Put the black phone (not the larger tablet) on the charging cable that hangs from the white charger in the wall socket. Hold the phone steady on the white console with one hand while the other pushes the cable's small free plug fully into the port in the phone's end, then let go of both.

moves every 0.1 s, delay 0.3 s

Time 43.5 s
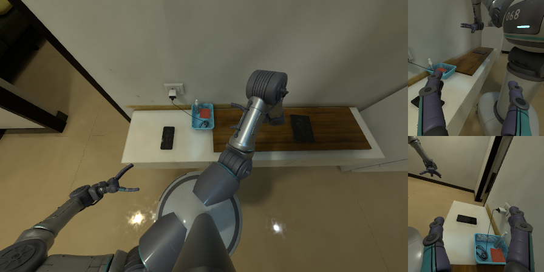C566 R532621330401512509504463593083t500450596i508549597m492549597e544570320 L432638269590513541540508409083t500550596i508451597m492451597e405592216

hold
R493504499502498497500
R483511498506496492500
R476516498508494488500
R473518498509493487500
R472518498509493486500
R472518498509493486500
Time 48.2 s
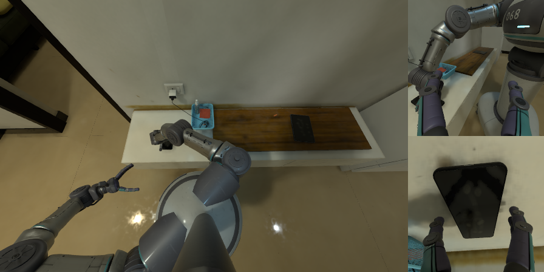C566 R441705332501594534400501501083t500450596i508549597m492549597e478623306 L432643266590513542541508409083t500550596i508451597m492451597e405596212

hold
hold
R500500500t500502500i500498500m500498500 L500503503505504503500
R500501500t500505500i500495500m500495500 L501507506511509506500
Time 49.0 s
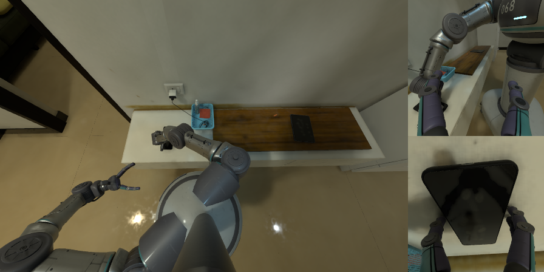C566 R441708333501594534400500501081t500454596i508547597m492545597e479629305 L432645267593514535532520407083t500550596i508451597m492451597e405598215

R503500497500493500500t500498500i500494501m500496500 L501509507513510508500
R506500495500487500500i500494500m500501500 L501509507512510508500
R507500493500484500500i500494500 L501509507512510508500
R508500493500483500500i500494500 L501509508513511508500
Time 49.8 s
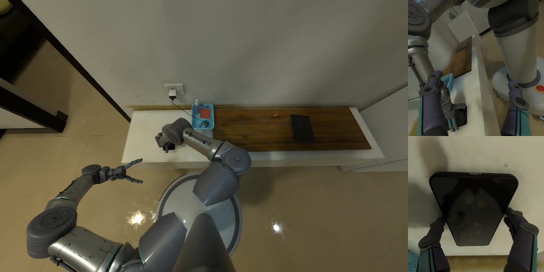C566 R444708330491594533403500474077t500453596i508541596m492543597e478622307 L433654274595528512493557418083t500550596i508451597m492451597e407606228

R507500494500483499500i500477500m500482500e500493501 L501508508512510507500
R507500494500482500500e503496506 L501508508512510507500
R507500495500482500500e507496510 L501509507513511508500
R507500495500483500500e509497512 L501509507513511508500
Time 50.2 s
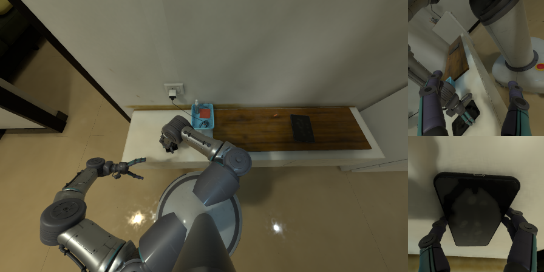C566 R447708327483594529413500450072t500457597i508542596m492539597e477618306 L433658277593538503474569433083t500550596i508451597m492451597e410608234

R507500495501483500500e511499514 L501508507512510507500
R506500495501482500500 L501508507512510507500
R505500495500482500500 L501509507512510508500
R505500496500483500500 L501509507512510508500
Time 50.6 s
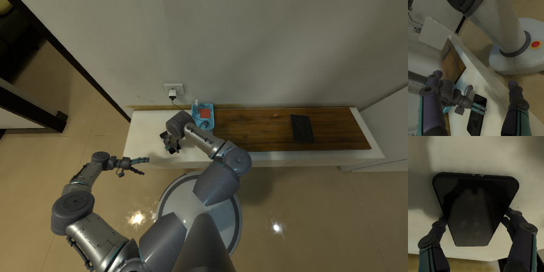C566 R450704328476594524429499430072t500456596i508541596m492539597e480611313 L433658284587548496455577454083t500550596i508451597m492451597e412606242

R506500496501483500500t500526501i500479501 L502509507513510507500
R506500495501482500500 L501509507513510507500
R506500496500482499500 L501508507512511508500
R505500496500483499500e510501508 L501508507512511508500
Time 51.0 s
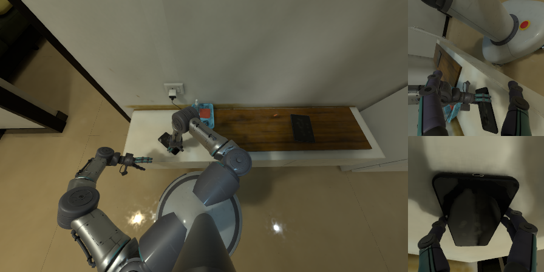C566 R452708323470594516450499413072t500456596i508541596m492538597e484615316 L433666284580559493441577476083t500550596i508451597m492451597e414611241

R505500496500483500500e513503510 L501508507513510508500
R505500496500483500500 L501509507513510507500
R504500496501483500500 L501509506512510507500
R504500496501483500500 L501509506512510508500
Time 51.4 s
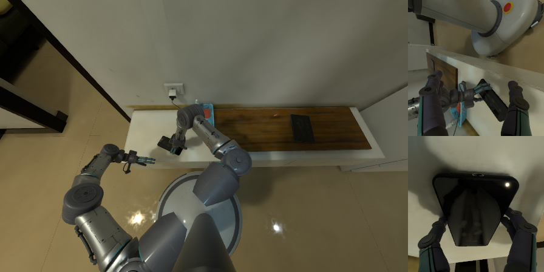C566 R454708321467594508475499403072t500456596i508541596m492539597e489616320 L434670287571570493430572501083t500550596i508451597m492451597e416611244

R504500496500482500500 L501508507512510508500
R504500497500483500500 L501508507512510507500
R504500497500483500500 L501509506513511507500
R503500496501483500500 L501509506513511508500
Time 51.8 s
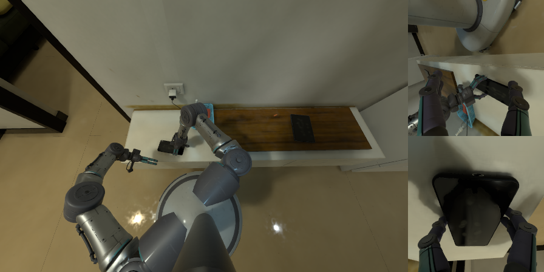C566 R457703322466594499501500400072t500456596i508541596m492539597e492611325 L434670293562579497425560526083t500550596i508451597m492451597e417606248

R503500496501483500500 L502509507512510508500
R503500496500482500500 L502509507512510507500
R503500496500483500500 L501509506512510507500
R502500496500483500500e496498497 L501509506513510508500
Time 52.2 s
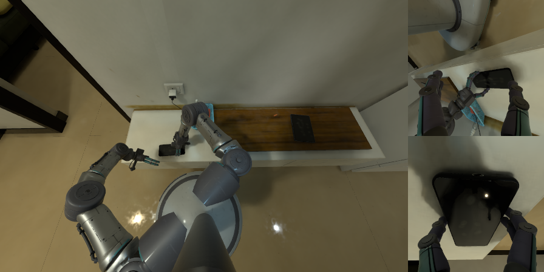C566 R458708317467594491527500404072t500456596i508541596m492538597e493616323 L434678293552585503425544548083t500550596i508451597m492451597e418611246

R502500495500483501500e494499496 L501509507513510508500
R502500496500484501500 L501509506512510507500
R501500497501489500500 L501509506512511507500
L501508506512510507500
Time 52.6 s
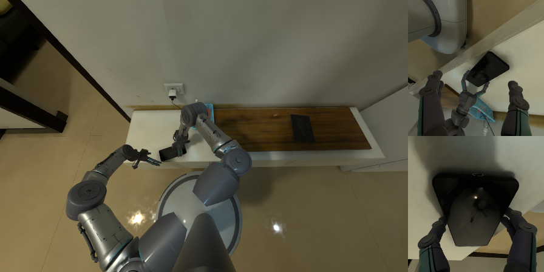C566 R460703319471594482551499414072t500456596i508541596m492538597e493611325 L435678299543589512430524567083t500550596i508451597m492451597e418607249

L500505504507506505500
hold
hold
hold
